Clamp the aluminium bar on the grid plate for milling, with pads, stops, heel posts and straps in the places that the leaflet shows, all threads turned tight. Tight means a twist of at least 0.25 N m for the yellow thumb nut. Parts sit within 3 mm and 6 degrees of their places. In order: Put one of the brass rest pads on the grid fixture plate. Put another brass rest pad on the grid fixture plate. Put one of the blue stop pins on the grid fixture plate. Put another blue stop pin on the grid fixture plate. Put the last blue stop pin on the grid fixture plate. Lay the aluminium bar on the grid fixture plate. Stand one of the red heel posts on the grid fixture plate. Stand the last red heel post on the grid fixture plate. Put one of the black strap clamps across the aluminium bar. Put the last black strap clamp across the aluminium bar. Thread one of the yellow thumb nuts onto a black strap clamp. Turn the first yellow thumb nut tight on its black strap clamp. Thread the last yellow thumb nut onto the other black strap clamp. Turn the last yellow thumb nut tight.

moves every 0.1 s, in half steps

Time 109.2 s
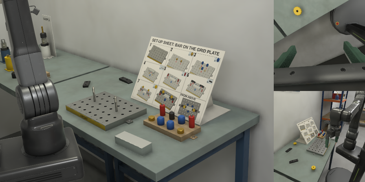C522 R371603649500600500529500404110e398514566

R502498498500500500460
R519500491500502500460
R547500479500502500460
R574498467500504502500
R591498458500506500500
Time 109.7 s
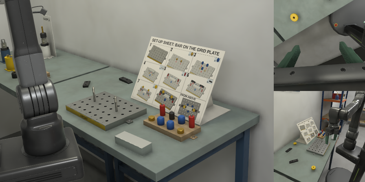C522 R382603644499600500526500404081e402513561

R598498455500508500460
R598500455500508500470
R598500455500508498500
R598500455500508498500
R600500455500510498500
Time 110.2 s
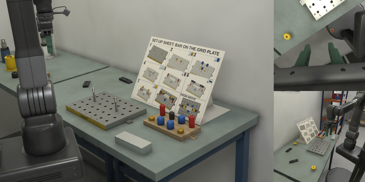C522 R405603634499600500520500402041e409511547

R600500455500510498500
R598502455500510498500
R598506455500510498500
R599508457500510498500
R599510457500510498500
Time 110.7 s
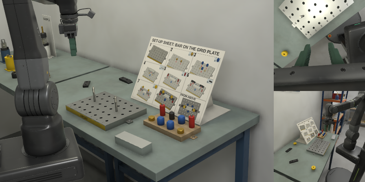C522 R434605621499600501510501400041e409511538

R599512457500510498500
R598516455498512498500
R599518457498512498500
R599522457500510498500
R597526457500510498500
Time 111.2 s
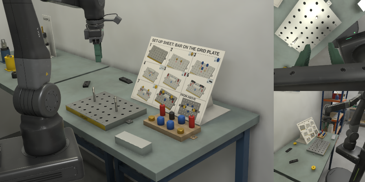C522 R460610609499600500500500400041e409511542

R597530457500512498500
R595536460500512498500
R593540460500510498500
R589548462498510498500
R585554463498510498500
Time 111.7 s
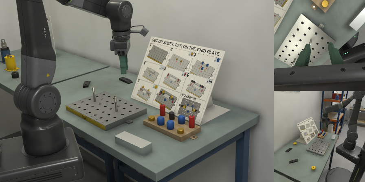C522 R484621598499600500489500401041e418512553

R580564464500510498500
R574572467500508498500
R565580472500508498500
R555588476500508498500
R541596480500508498500
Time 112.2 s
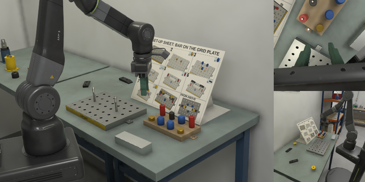C522 R501642590499600501481500402041e438517565

R532600485500508498500
R519592491500506498500
R510578497500504500500
R502550498
R500522498500502498500
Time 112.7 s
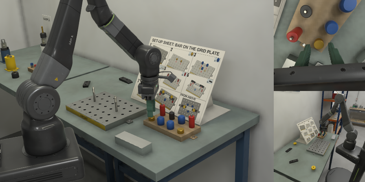C522 R505661589499600500477500403041e455526574

hold
hold
R500500500
R498512502
R498524502
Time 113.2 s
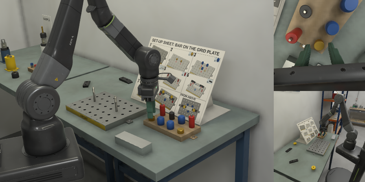C522 R505663589500600500477500403041e456527575

R498526500
R498520500
R498512498
hold
R500498498500500500500
R498498500500500500460
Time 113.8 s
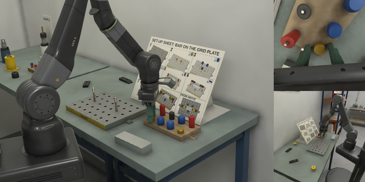C522 R505667589500600500477500403041e459529577

hold
hold
hold
hold
R500498498
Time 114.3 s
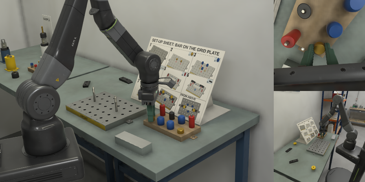C522 R505667589500600500477500403025e459529578

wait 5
R498498498
hold
hold
R498498498
hold
R498494498
R498482498
R498468498
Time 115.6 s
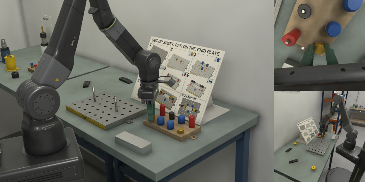C522 R505665589500600500477500403025e458528577

R498452498
R498438500
R492418503
R485404508
R474398516
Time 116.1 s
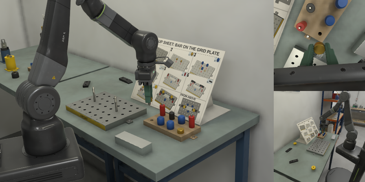C522 R503645590500600500477500403025e445520569

R463404524
R449418536
R434434546
R423458554
R416478559
